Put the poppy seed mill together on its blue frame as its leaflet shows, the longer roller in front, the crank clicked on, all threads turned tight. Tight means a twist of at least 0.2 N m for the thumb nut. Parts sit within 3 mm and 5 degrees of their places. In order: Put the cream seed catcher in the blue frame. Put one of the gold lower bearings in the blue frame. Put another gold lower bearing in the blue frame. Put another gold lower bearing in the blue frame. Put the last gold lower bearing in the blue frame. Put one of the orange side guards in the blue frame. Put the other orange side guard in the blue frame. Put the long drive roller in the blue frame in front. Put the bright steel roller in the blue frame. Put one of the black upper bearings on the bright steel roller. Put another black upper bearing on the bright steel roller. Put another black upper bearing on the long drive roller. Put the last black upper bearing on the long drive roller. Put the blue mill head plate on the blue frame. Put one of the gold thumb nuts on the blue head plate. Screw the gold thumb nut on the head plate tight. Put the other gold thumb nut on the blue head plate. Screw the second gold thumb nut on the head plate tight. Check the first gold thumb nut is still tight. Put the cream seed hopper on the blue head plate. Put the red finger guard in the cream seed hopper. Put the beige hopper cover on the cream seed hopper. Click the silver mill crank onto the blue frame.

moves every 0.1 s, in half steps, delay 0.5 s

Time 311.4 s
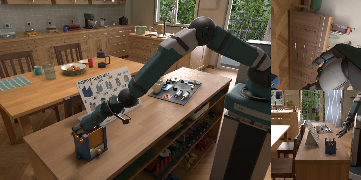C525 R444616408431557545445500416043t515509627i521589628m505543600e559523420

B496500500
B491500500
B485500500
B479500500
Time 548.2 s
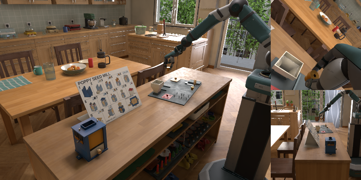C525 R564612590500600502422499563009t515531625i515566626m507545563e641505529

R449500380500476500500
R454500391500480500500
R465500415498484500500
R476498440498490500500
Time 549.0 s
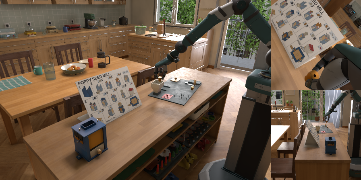C525 R541612538501600502405500532009t515531625i515566626m507545563e633502509

hold
B503500500
B510500500
B518500500
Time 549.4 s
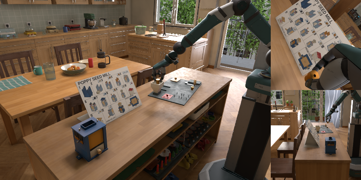C525 R538612530501600501404500527009t515531625i515566626m507545563e631503506

B526500499
B533500499
B539500499
B545500499
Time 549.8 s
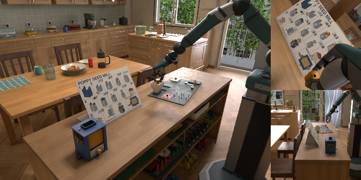C525 R538612530501600501404500527009t515531625i515566626m507545563e631503506

B550500498
B556500498
B560500498
B564500498
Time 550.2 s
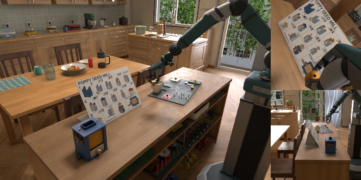C525 R529612521501600501404500527009t515531625i515566626m507545563e624503498

B567500498
B569500498
B570500498
B571500498
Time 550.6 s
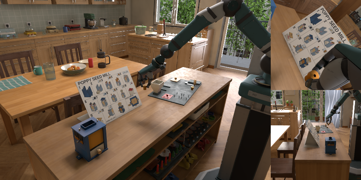C525 R514612504501600501404500527009t515531625i515566626m507545563e609503482

B570500498
B569500498
B568500498
B565500498
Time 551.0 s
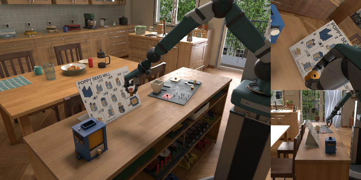C525 R494612483501600501404500528009t515531625i515566626m507545563e589503461

B561500498
B557500498
B553500499
B548500499
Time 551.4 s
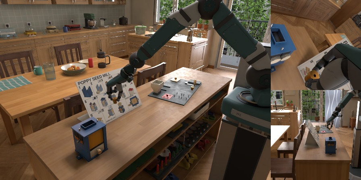C525 R473612462501600501404500528009t515531625i515566626m507545563e568503439

B542500499
B535500499
B528500499
B520500499
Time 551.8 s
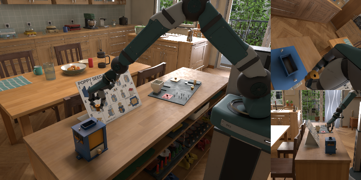C525 R455612443501600501404500529009t515531625i515566626m507545563e550503419

B513500500
B506500501
hold
hold
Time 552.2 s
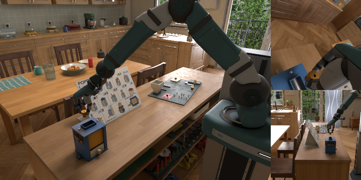C525 R443612431501600501404500529009t515531625i515566626m507545563e537503406

hold
hold
R503518494502498502500
R506536489505494505500t499510497i502488497
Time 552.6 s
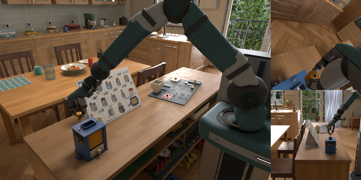C525 R439612428501600501404500529009t515531625i515566626m507545563e532503401

R503540490503496504500
R501534496
R502522500
hold
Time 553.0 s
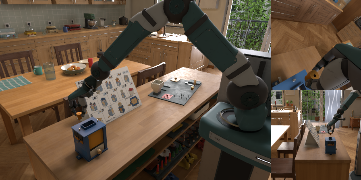C525 R439612427500600501404500529009t515531625i515566626m507545563e532503401

Rt502511497
hold
R498500498
R491500491500498502500
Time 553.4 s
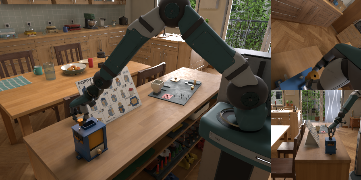C525 R440620426498600503404497527010t514531625i515566626m507545563e529506402

R486500484
R489498489
hold
hold
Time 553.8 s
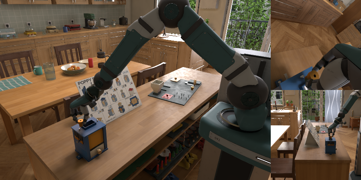C525 R440621426498600503404497527010t514531625i515566626m507545563e529506402

hold
R500508500500498500500
R500514500
R500514502
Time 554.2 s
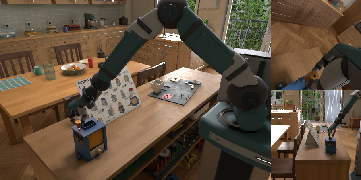C525 R438621424497600503403497526010t515531625i515566626m507545563e528507401

R500512500500500500500
R500510500
R500510500
R500506500
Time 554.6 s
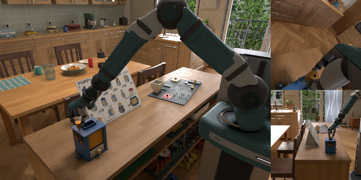C525 R438622424498600503403497525010t515531625i515566626m507545563e528507401

R500502500
hold
hold
hold
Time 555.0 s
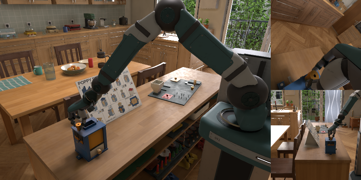C525 R438625424498600503403497525010t515531625i515565626m507545563e526509401

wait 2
R500502500t501506499i501495499
Rt500499500i500499500
Rt500498500i500502500
Rt500496500i500504500
Rt500496500i500504500
Rt500496500m500500501
Ri500500499m500499505
Rt501499500i500499500m500498507
R502500498498500498500i500499500m500498508
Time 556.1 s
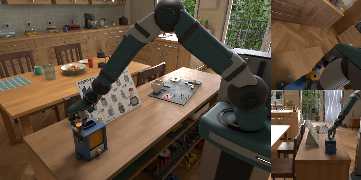C525 R438625424498600503403497525013t514528625i515567626m507545563e526509402

R507500495497502496500m499500506
R510498497497502496500t500501500m500500502
R515498506500500498500m500501502
R518500514502500498500
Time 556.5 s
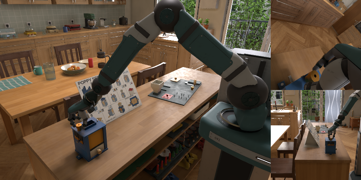C525 R438625424498600503403497525018t514524625i515569625m507544566e526509402

R520502519502500498500i500495499
R515502522502500498500i500492499
R507500523502500498500i500490499
R488500515i501491499
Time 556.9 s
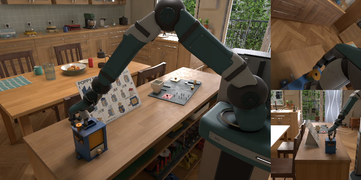C525 R440625424500600502404500526018t515524625i515572626m506543572e526509401

R465500504i500498500
R460502495498500502500i500502500
R471500488
R484498484498500502500i500502500m500500501
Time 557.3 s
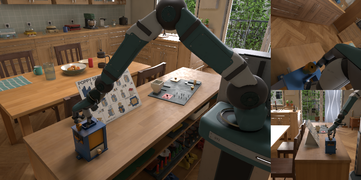C525 R442625428501600504404500526017t515525625i515571626m507544574e527508403

R488498480498500502500t503503499
R485500478498500502500t506505499
R483500480498500502500t508508499
R486498480498500502500t508512499
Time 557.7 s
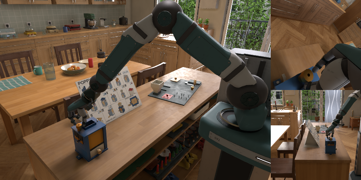C525 R436626428501600503404500526017t513523625i515567625m507544574e525511403

R495500479496500501500t505514498
R512500485t502511498
R535500496500500500500t498500500
R539498507502500500500t497496501
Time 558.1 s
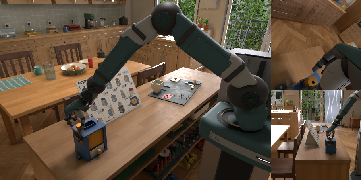C525 R434626424500600501403500526025t512516625i515568625m507544574e524512402

R528498514
R516500516502500498500
R512502520502500498500
R515502522502500498500t499499500
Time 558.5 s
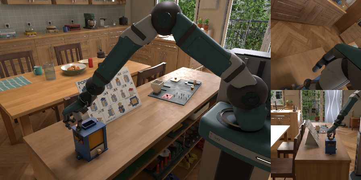C525 R435626420500600500404500526011t519530623i515568625m507544574e524511400

R519500523502500498500i499494499
R515502522502500498500i500492499
R505502523502500498500i501490499
R488500515i501491499
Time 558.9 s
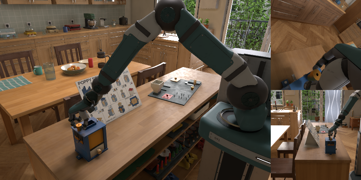C525 R440625423500600502403499526018t516526624i515573626m507544574e526508401

R465500504i500498500
R461500493498500502500i500502500
R472500486i500503500
R484498484498500502500
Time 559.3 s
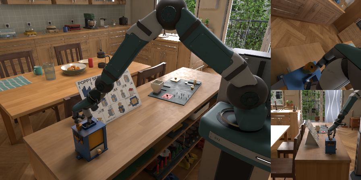C525 R443625428501600504404500526017t515525624i515570626m507544574e528508403

R488498482
R484500480498500502500t506506500
R483500480496500501500t507508499i500501500
R484500480t508512499
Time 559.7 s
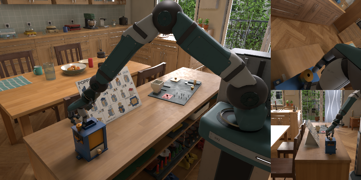C525 R436626428501600503404500526017t513523624i515567625m507544574e525511403

R493500479498500502500t505514498
R512500483t502511498
R537500497t499501500
R541498507502500500500t497496501
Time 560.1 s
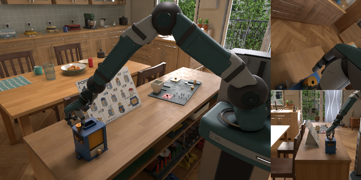C525 R434625424500600501403500526025t512516625i515568625m507544574e524512402

R528500514502500498500
R516500516
R512500520502500498500
R515500522502500498500i499496500
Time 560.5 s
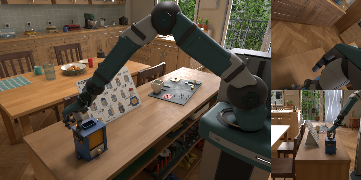C525 R435626420500600500403500526012t518530623i515569625m507544574e524511400

R517502522502500498500
R515502522502500498500i500491499
R507502523502500498500i501490499
R488500515i501491499
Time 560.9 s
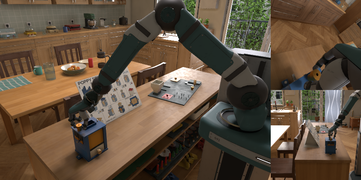C525 R440625423500600502403500526018t516525624i516573626m507544574e526508401

R465500504i500498500
R460500495498500502500i500502500
R471500488i500503500
R484498484498500502500i500503500
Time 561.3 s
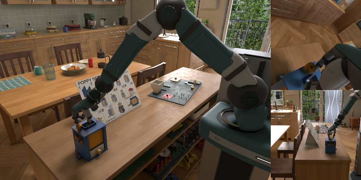C525 R443625428501600504404500526017t515525624i515570626m507544574e528508403

R486498480498500502500
R485500478498500502500t505505499
R483500480496500501500t507509499
R486500480t507512499
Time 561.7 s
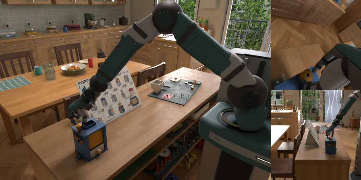C525 R436626428501600503404500526017t514523625i515567625m507544574e525511403

R495500479498500502500t505514498
R512500485t502511498
R535500496t499501500
R539498507502500500500t498496501
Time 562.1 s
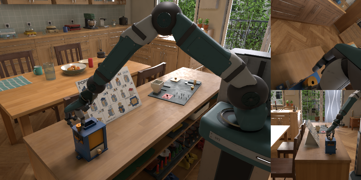C525 R434625424500600501403500526025t512516625i515569625m507544574e524512402

R528498514502500498500t497495501
R516500516
R512502518502500498500
R515502522i499496499
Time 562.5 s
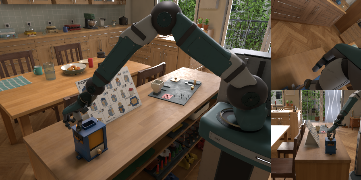C525 R435626420500600500403500526012t518530623i515569625m507544574e524511400

R519500523502502498500
R515502522502500498500i500491499
R505502523502500498500i501490499
R498500516502500498500i501491499
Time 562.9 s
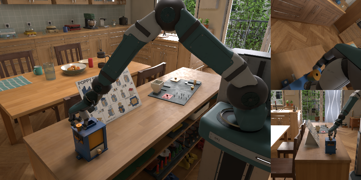C525 R440625423500600502403500526018t515525624i516573626m507544574e526508401

R499500508i500498500
Ri500502500
Ri500503500
hold
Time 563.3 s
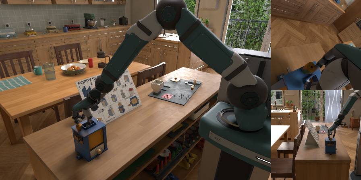C525 R443625428501600504404500526018t515525624i515570625m507544574e528508403

R486500498
R466500496498500502500
R461500491
R474500486498500502500
R484500484498500502500
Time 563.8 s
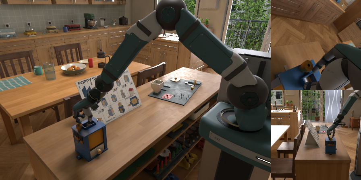C525 R442625429501600504404500526016t515525624i515567625m507544574e527508404

R486500480498500502500t503503500
R484500480498500502500t506506500
R483500480498500502500t507509499
R486500480498500502500t507512499
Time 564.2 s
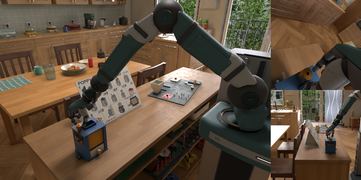C525 R437626428501600503404500526017t515524624i515568625m507544574e525511403

R495500479496500501500t505514498
R512500485t502511498
R535500496500500500500t499501500
R539498507502500500500t497496501
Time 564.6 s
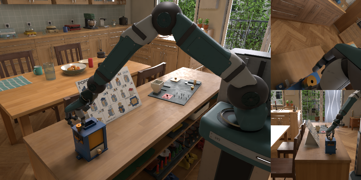C525 R434626425500600501403500526025t511516625i515568625m507544574e524512402

R528498514502500498500
R516500516502500498500
R512502520502500498500
R515502522502500498500t499499500i499497500
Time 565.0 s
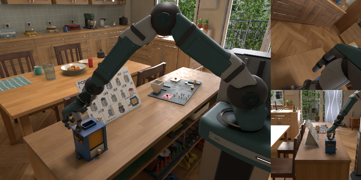C525 R434626420500600500404500526012t518529624i515568625m507544574e524511400

R519502523502500498500
R515502522502500498500i500492499
R507500523502500498500i501491499
R488500517i501491499
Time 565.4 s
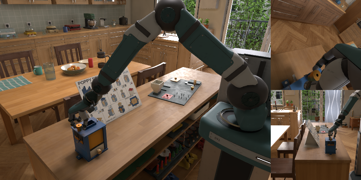C525 R440625422500600501404500526017t516526624i516571625m507544574e526508401

R465500504i500498500
R461500493498500502500i500502500
R472500486
R484500484498500502500
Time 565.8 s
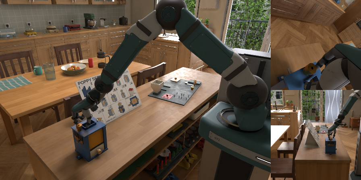C525 R442625427501600504404500526018t515525624i514573626m507544574e527508403

R488500482498500502500t503503500
R484500480498500502500t506505499
R483500478496500501500t508508499
R485500478t508512499
